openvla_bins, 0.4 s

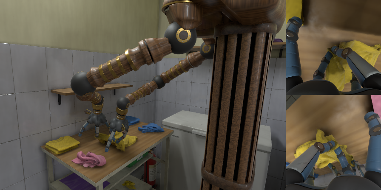R -178 309 1136, -20 91 36, -90 -31 30, 2, tips 0 -7 180, 115 0 177, 0 14 180, -115 0 177. L -344 289 1245, -14 92 38, -29 -40 87, 1, tips 0 6 180, 115 0 177, -1 -15 179, -123 0 175. Base. Camera 592, 3 -98 -17

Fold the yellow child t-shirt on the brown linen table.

115 139 113 120 127 128 0 128 128 128 128 128 128 128 128 128 128 128 128 114 140 110 125 124 123 1 128 128 128 128 128 128 128 128 128 128 128 128 128 128 128
